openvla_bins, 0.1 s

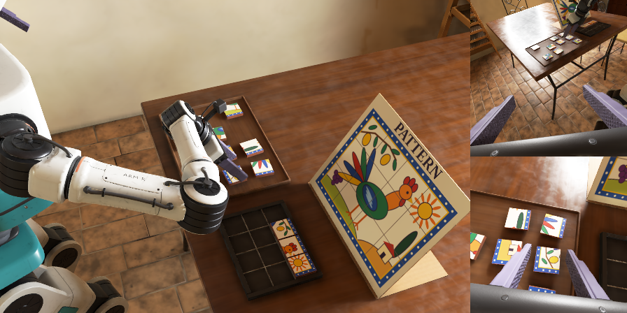R 2 25 1388, 50 44 75, 38 67 -64, 66. L -600 -313 1447, 82 48 30, -18 72 -66, 128. Camera 1066, 0 -69 -72

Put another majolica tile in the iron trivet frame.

128 132 132 128 127 126 131 128 128 128 128 128 128 255
